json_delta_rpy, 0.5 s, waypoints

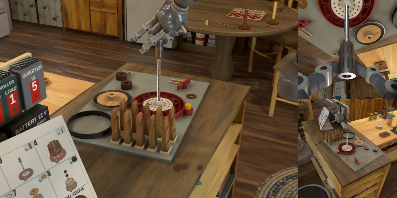R 620 77 313, 49 -27 -83, 53 85 4, 26, tips 0 -27 175, 30 98 175, 0 23 178, -30 100 175. Base. Camera 78 1393 806, 36 -81 -46, -91 -41 1

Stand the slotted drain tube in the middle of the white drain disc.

{"arm": {"position": {"x": -0.2, "y": 0.3, "z": -129.0}, "rotation": {"roll": 0.1, "pitch": -0.1, "yaw": 0.3}, "grip": 0.07, "thumb": {"thumb_x": 0.0, "thumb_y": 13.5, "thumb_z": -4.4}, "index": {"index_x": 0.0, "index_y": -0.1, "index_z": 0.1}, "middle": {"middle_x": 0.0, "middle_y": -21.0, "middle_z": -8.1}, "ring": {"ring_x": 0.0, "ring_y": -0.3, "ring_z": 0.1}}}
